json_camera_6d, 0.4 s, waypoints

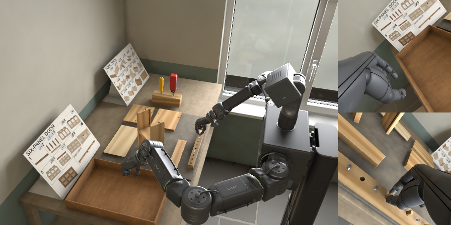R 181 119 1982, -1 81 59, -96 -18 22, 0, tips 13 32 105, 13 48 105, 5 37 56, -8 34 50, -18 34 45. L -157 256 1403, -1 82 58, 96 17 -23, 14, tips 13 -21 104, 13 -58 106, 5 -36 63, -9 -34 56, -18 -33 50. Base. Camera 2134, 2 -81 -58
{"right": {"position": [0.181, 0.119, 1.982], "rotation": [-0.281, 0.560, -0.779, -0.959, -0.176, 0.220], "gripper": 0.000, "thumb": [0.013, 0.032, 0.105], "index": [0.013, 0.048, 0.105], "middle": [0.005, 0.037, 0.056], "ring": [-0.008, 0.034, 0.050], "little": [-0.018, 0.034, 0.045]}, "left": {"position": [-0.157, 0.256, 1.403], "rotation": [0.284, -0.552, 0.784, 0.959, 0.174, -0.225], "gripper": 0.014, "thumb": [0.013, -0.021, 0.104], "index": [0.013, -0.058, 0.106], "middle": [0.005, -0.036, 0.063], "ring": [-0.009, -0.034, 0.056], "little": [-0.018, -0.033, 0.050]}, "base": [0.000, 0.000, 0.000]}

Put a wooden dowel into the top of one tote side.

{"right": {"position": [0.179, 0.074, 1.948], "rotation": [-0.281, 0.560, -0.779, -0.960, -0.176, 0.220], "gripper": 0.001, "thumb": [0.014, 0.040, 0.102], "index": [0.014, 0.041, 0.103], "middle": [0.005, 0.037, 0.054], "ring": [-0.008, 0.035, 0.049], "little": [-0.017, 0.034, 0.045]}, "left": {"position": [-0.156, 0.257, 1.403], "rotation": [0.284, -0.553, 0.783, 0.959, 0.174, -0.225], "gripper": 0.013, "thumb": [0.013, -0.021, 0.104], "index": [0.013, -0.058, 0.106], "middle": [0.005, -0.036, 0.063], "ring": [-0.009, -0.034, 0.056], "little": [-0.018, -0.033, 0.051]}, "base": [0.000, 0.000, 0.000]}
